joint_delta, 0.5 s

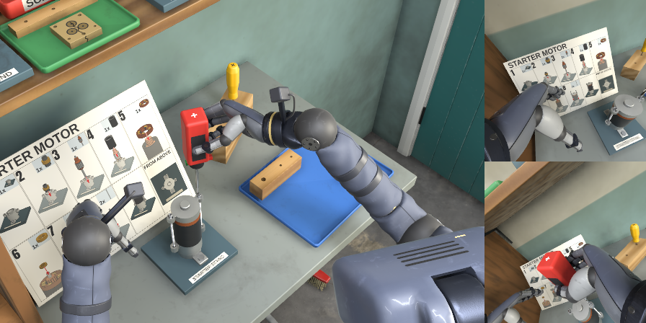R joints 49 18 -27 104 45 -64 79, 625 -6 333, 16 91 -38, 99 -17 0, 36, tips 15 19 125, 21 70 126, 4 70 125, -13 70 122, -28 65 109. L joints 41 23 -15 109 31 -97 48, 595 182 208, 9 -38 -92, -97 -24 0, 96, tips 15 12 123, 21 -106 124, 4 -106 125, -13 -107 122, -28 -104 102. Torso joints 736. Base. Camera -82 304 1145, 57 -33 -75, -49 -87 1

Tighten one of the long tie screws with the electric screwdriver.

R500500499499500499499486t499533490i500484496m501488495r500496499l500500500 L500500500499500500500500
